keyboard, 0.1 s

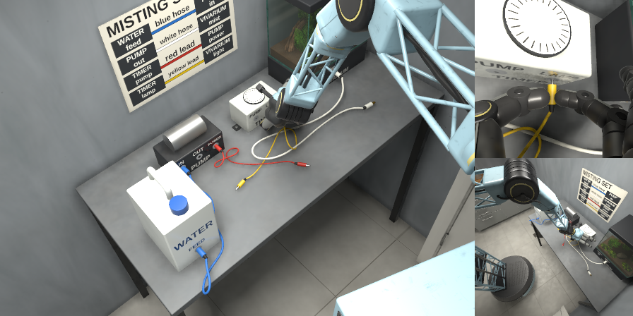R 40 1057 1046, -14 72 68, 70 -41 58, 4, tips 0 -17 159, 30 94 177, 0 11 161, -30 94 176. Camera 1106, -6 78 63, 100 8 0

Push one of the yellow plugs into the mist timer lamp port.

> d1 f2 s1 i1 j1 z3 middle 0 1 0
